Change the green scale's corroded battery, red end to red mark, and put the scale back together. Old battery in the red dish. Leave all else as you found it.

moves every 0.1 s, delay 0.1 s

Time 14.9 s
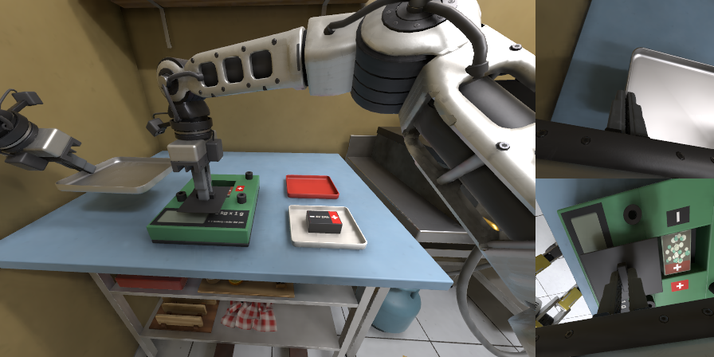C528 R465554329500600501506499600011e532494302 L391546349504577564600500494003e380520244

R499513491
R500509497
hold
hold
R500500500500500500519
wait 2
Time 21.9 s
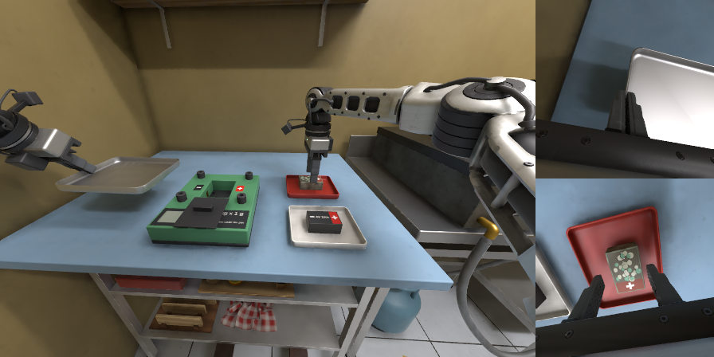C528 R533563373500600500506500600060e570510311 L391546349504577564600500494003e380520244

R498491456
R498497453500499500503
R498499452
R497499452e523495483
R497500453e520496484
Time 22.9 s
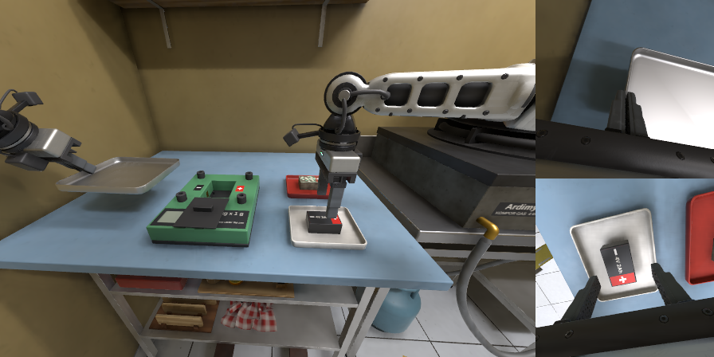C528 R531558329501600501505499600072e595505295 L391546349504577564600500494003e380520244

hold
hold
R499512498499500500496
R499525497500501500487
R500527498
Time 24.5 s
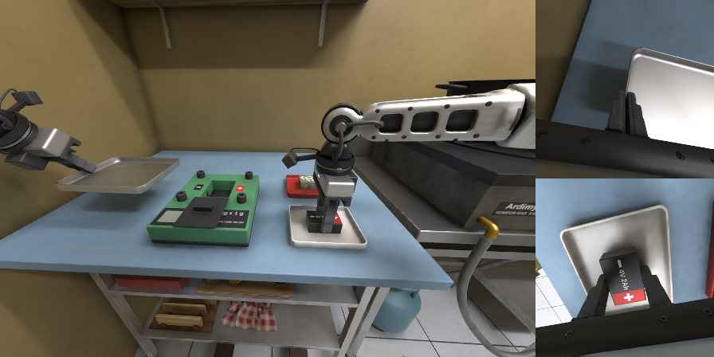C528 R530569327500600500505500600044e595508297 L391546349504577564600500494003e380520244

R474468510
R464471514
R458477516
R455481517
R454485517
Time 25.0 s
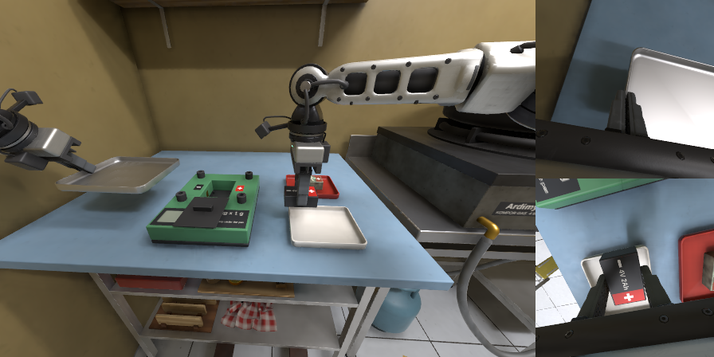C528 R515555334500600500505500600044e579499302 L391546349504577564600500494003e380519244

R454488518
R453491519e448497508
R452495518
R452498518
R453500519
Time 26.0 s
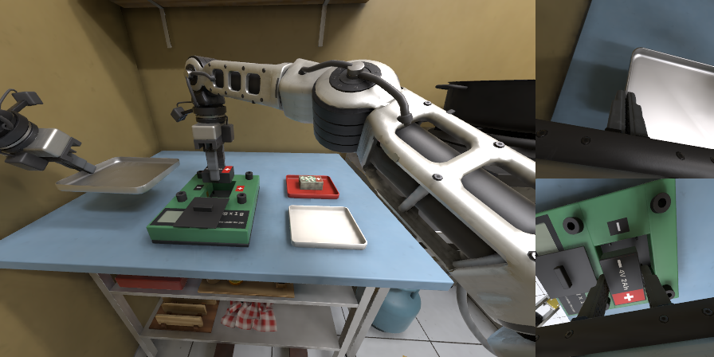C528 R467552351500600499505501600044e523507307 L391546349504577564600500494003e380520244

hold
R501499500
hold
R501500500
R501505500500501500500
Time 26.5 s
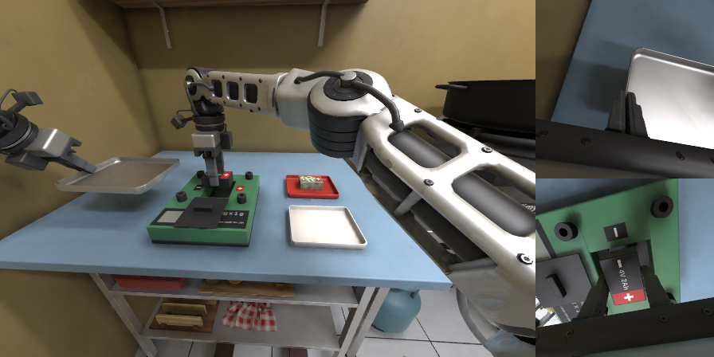C528 R467555352500600500505500600044e523509308 L391546349504577564600500494003e380520244

R501511500
R500516500
R500519500
R501520500
R501517500
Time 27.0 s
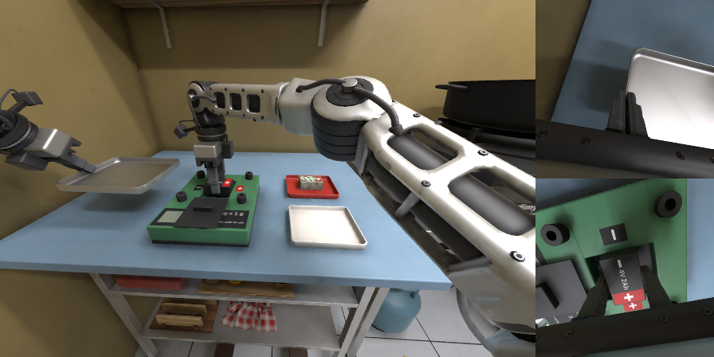C528 R467561352500600500506500600044e525511309 L391546349504577564600500494003e380520244

R500510499
hold
hold
hold
R500500500500500500513
hold
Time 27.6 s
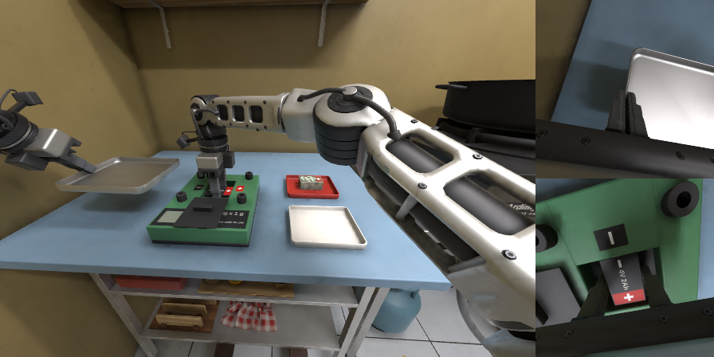C528 R467567352500600500506500600044e526512310 L391546349504577564600500494003e380520244

hold
hold
R500493500
R500480500
R500468496
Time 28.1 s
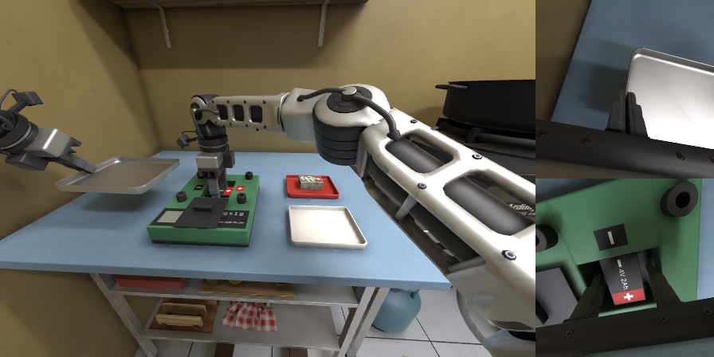C528 R467566352500600500506500600057e526512310 L391546349504577564600500494003e380520244

R500463489500500500497
R499469479
R498482466e515476493
R497491459500500500488e517476493
R498494457e515480493
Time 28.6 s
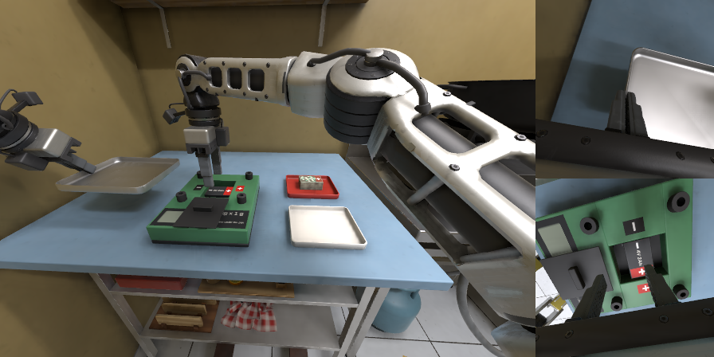C528 R466551343500600500506500600054e528502306 L391546349504577564600500494003e380520244

R498496462
R499497472
R499498483
hold
R500500498499500500497
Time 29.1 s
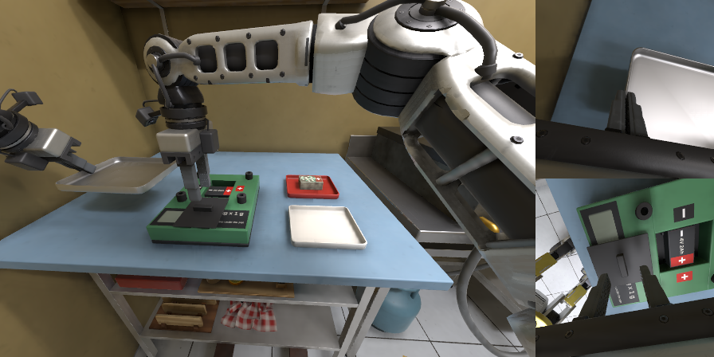C528 R465548326500600501506499600042e534495303 L390546349504577564600500494003e380520244

hold
hold
hold
hold
R500511500
R500522500500500500485
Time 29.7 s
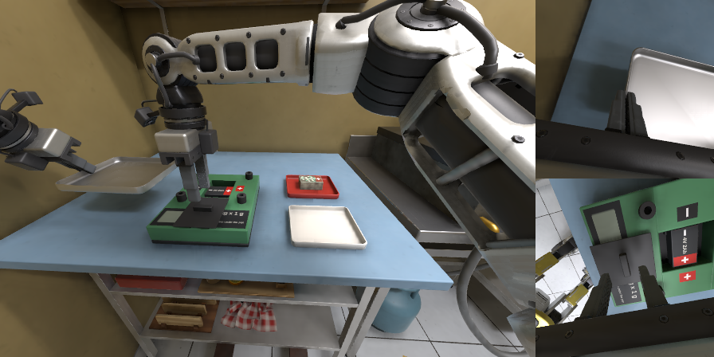C528 R465549325500600500506500600039e534495304 L391546349504577564600500494003e380520244

R500524500
R500519500
R500511500
hold
hold
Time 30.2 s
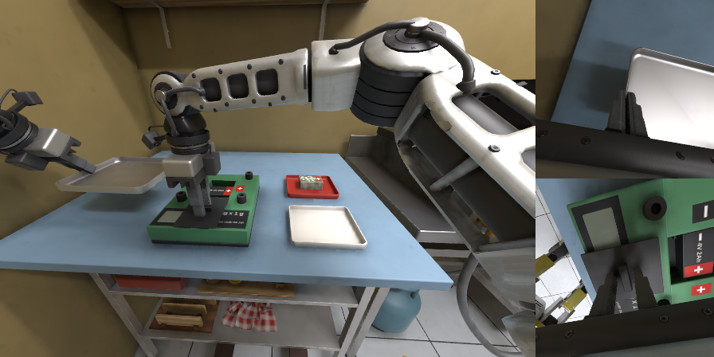C528 R465559325500600500506500600024e535498306 L391546349504577564600500494003e380520244

R500499500500500500476
hold
hold
hold
R500498502
R501491510
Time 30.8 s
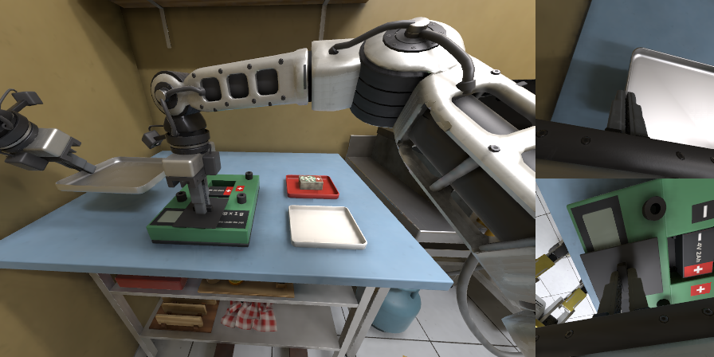C528 R465558325500600500506500600011e535498306 L391546349504577564600500494003e380520244

R501485520
R502489534
R503496545
R503500546
R502502539
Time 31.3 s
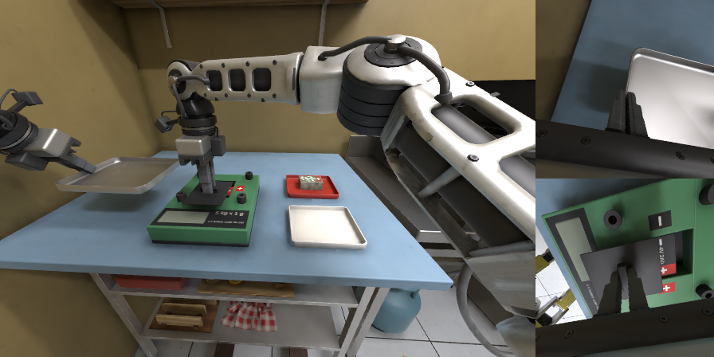C528 R466554340500600499506501600011e530502307 L391546349504577564600500494003e380520244

R501507526
R501512514
R500508505
R500502501501500500500
hold
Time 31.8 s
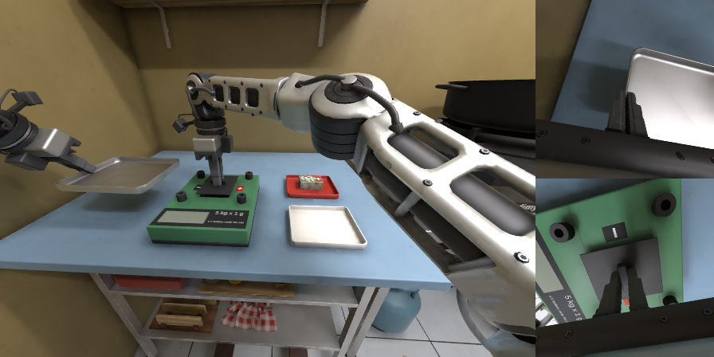C528 R467557352500600499506501600011e524510308 L391546349504577564600500494003e380520244

hold
R500500500
R500501500500499500500
R500503500
R500504500
R500504500
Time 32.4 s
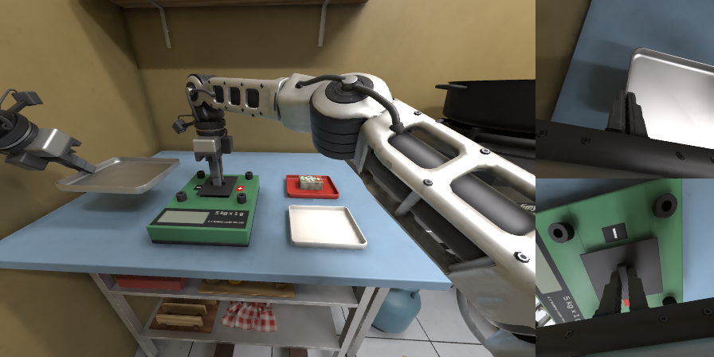C528 R467558352500600500505500600011e524510308 L391546349504577564600500494003e380520244

R500504500
hold
hold
R500503500
R500506500
R500509500
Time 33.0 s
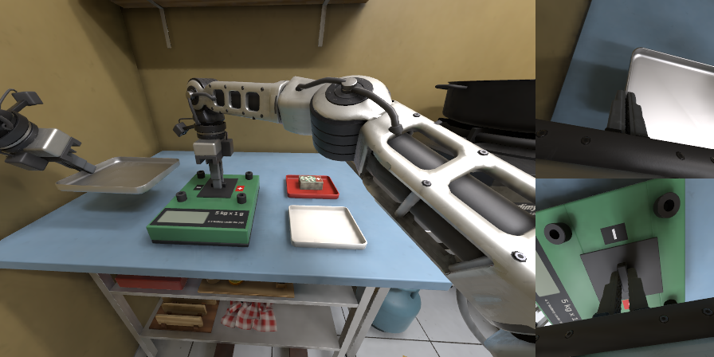C528 R467560352500600500505500600011e524510309 L391546349504577564600500494003e380520244

R500511500
R500512500
R500510500
R500505500
R500500500
R500498500
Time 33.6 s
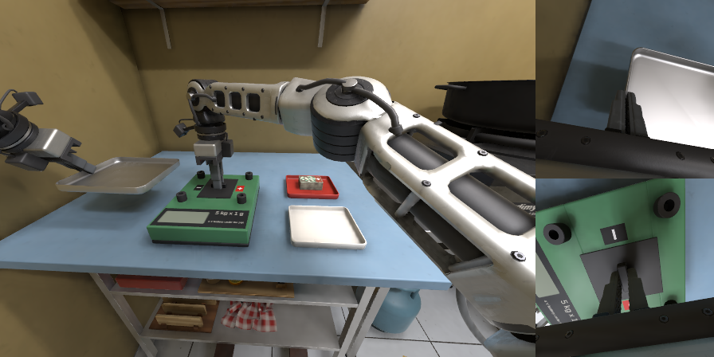C528 R467560353500600500505500600011e524510309 L390546349504577564600500494003e380520244

R500497500
hold
hold
R500498500500500500519
R500496500500500500526
R502484499
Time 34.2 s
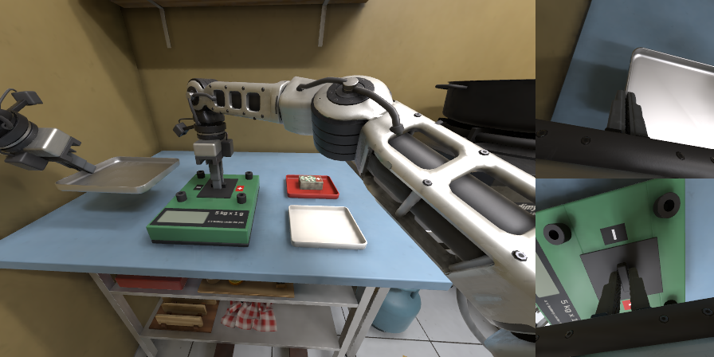C528 R467560352499600500505500600028e525510309 L390546349504577564600500494003e380520244

R505470497500500499514
R517466493e514478495
R530470488500500500513e536472498 L503499500
R542478485e552474500 L517499502
R546486483499500500514e556479498 L532499503
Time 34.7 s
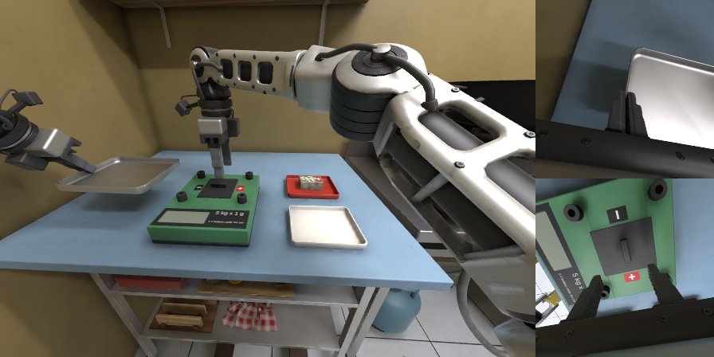C528 R474546350500600501506499600064e532501307 L391546349504577564600500494003e380520244

R548489482 L543498504
R548489482499500500513 L549498505
R548490482 L551499505
R548490483500500500513 L551499505
R548489483 L551499505
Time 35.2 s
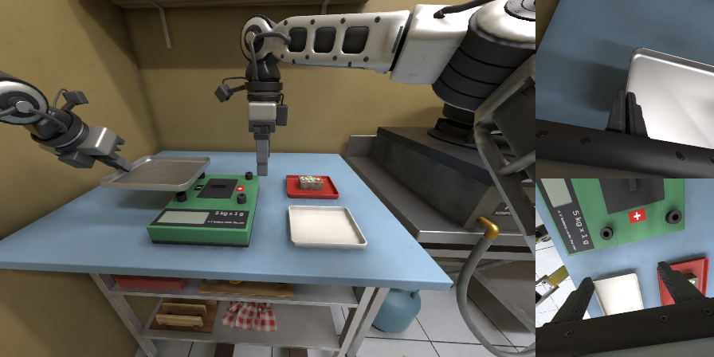C528 R500539340500600500506500600091e562493304 L414546351503577564600500495003e385516250

R546490483499500499506 L550499505e520488519
R537492486 L543500504
R527495490 L535502503
R514497495 L525507501
L518511500
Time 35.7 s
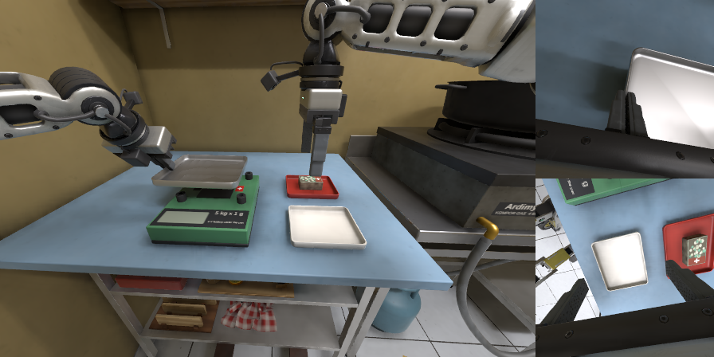C528 R521534332500600500506500600110e583495297 L439546354504577564600500495003e395511260

L509512500
R500500500 L502510500
L500509499
L500508499
L500505500
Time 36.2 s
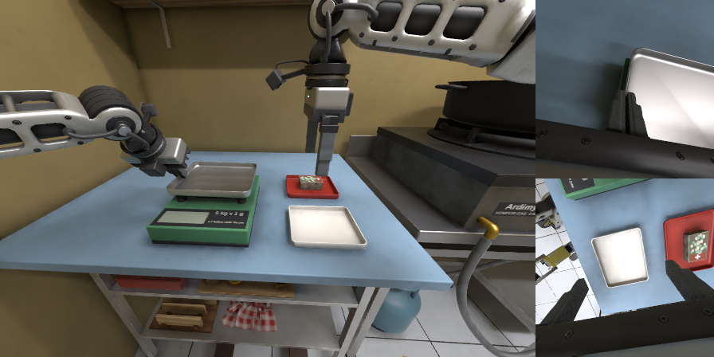C528 R523534332500600500506500600110e583495296 L444552354504577564600500494003e397513262

hold
hold
hold
L500501500500500501520
hold
hold
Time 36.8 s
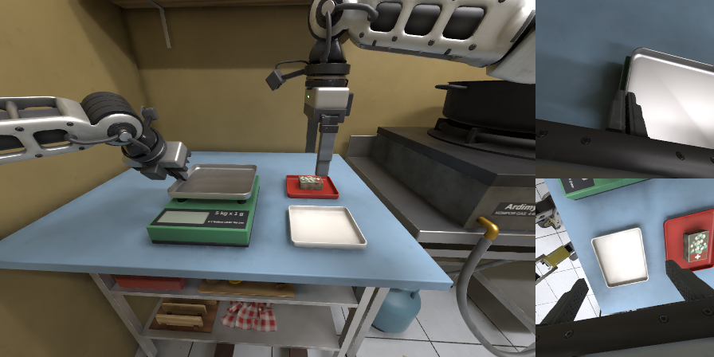C528 R523534332500600500506500600110e583495296 L444554354504577564600500494004e396513262

hold
L499492499500500500505
L499476498
L495464493500500500531
L489460484
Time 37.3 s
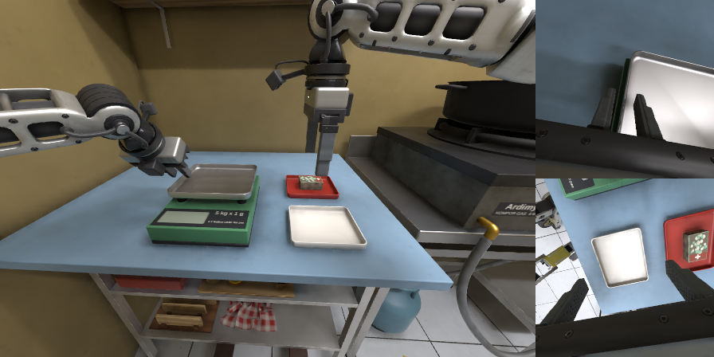C528 R523534332500600500506500600110e583495296 L443549354504577564600500494028e397512262

L483462475500500500535
L481466470
L483473472500500500522
L486480478
L491487486e495494487
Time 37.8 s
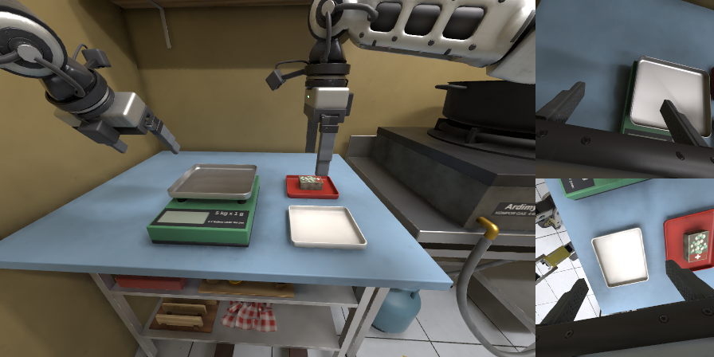C528 R523534332500600500506500600110e583495296 L435530341504576565600500494110e390506250

L496494494
hold
hold
hold
hold
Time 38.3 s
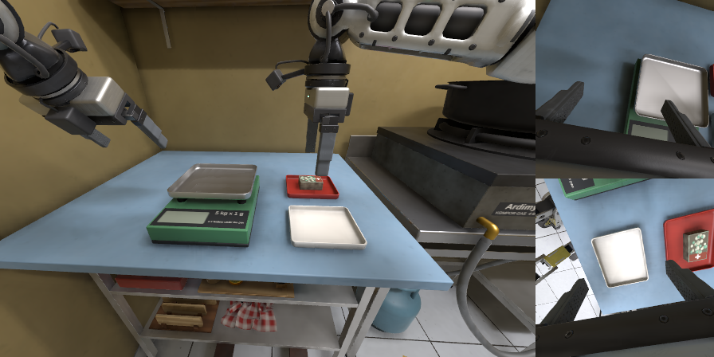C528 R523534332500600500506500600110e583495296 L432526337504576564600500494110e388504246

hold
hold
hold
hold
hold
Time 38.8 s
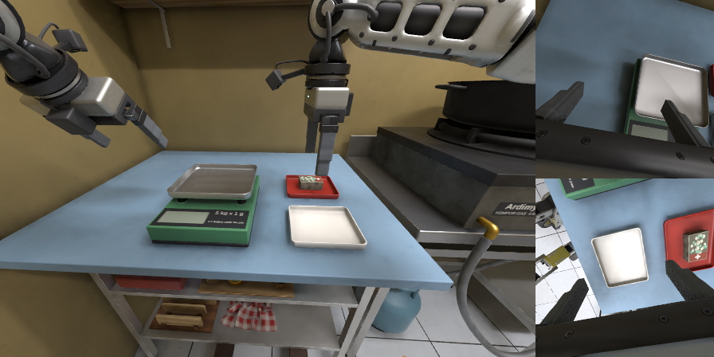C528 R523534332500600500506500600110e583495296 L432526337504576564600500494110e388504247

done
